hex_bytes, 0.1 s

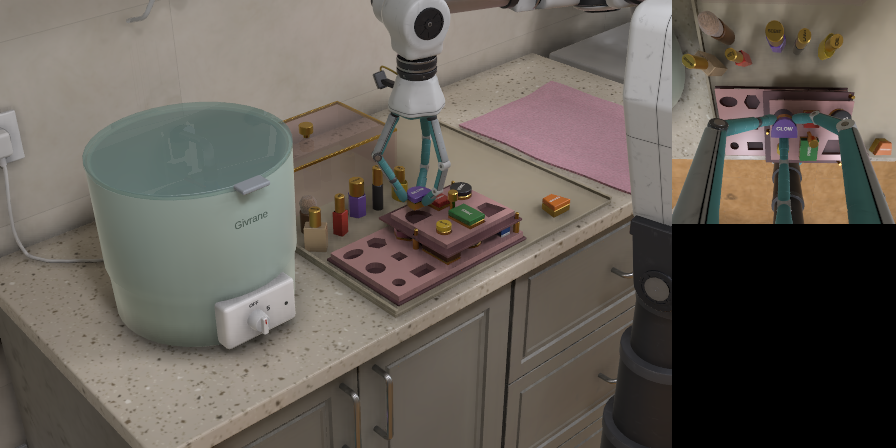R 99 783 1398, 0 100 0, 98 0 17, 28, tips 0 -19 199, 18 10 199, -18 10 199. Base. Camera 879, -2 51 86, 100 4 0

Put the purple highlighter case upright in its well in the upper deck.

7FE808805800800800ECD800800800800800800800800800800800800
